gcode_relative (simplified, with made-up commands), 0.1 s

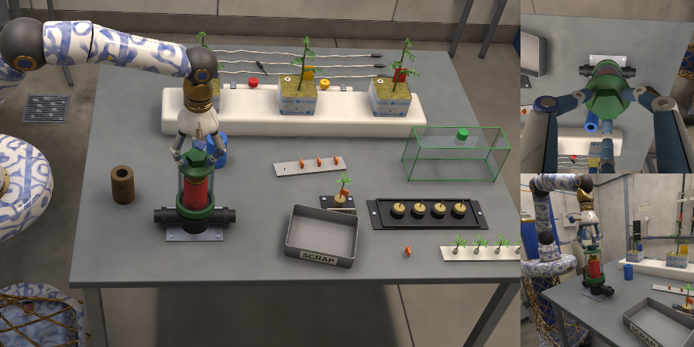R 566 -83 244, 0 -1 -100, -82 57 -1, 52, tips 0 -33 146, 29 16 147, -30 17 146. Base. Camera 401 -1164 1326, 20 67 -72, 98 -19 9

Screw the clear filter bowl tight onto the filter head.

G91 G1 X0.0 Y0.0 Z0.0 A0.0 B0.0 C0.4 S52.1
